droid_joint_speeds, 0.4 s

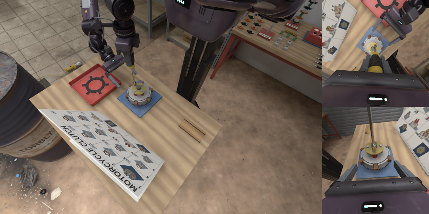R joints 76 73 -127 107 -14 34 -148, 341 -178 937, 0 84 -54, 100 0 0, 110. L joints 111 -7 -102 98 -72 18 142, 342 -118 1107, 0 0 -100, -81 -58 0, 29. Torso joints 861. Base. Camera 611 255 1539, -38 -28 -88, -65 76 4

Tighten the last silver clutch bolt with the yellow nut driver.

[0.00, 0.00, 0.00, 0.00, 0.00, 0.00, 0.00, 0.00, 0.04, -0.01, -0.04, 0.01, 0.06, 0.03, -0.24, 1.00, -0.001, 0.000, 0.000, 0.000]
